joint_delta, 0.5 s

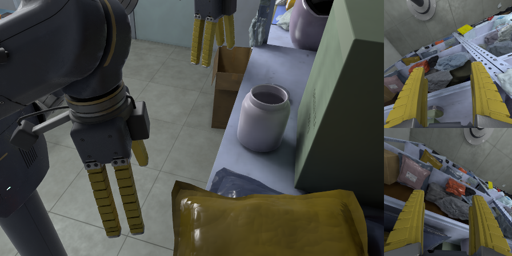R joints 146 23 -120 62 -96 132 145, 590 -226 1526, 14 0 -99, -33 94 -5, 96. L joints 144 15 -127 48 -97 140 132, 617 217 1531, 7 0 -100, 31 95 2, 94. Camera 733 -470 1888, -18 74 -65, 96 26 3

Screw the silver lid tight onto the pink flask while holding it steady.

R519577618677491308336499 L483448548420514408157492
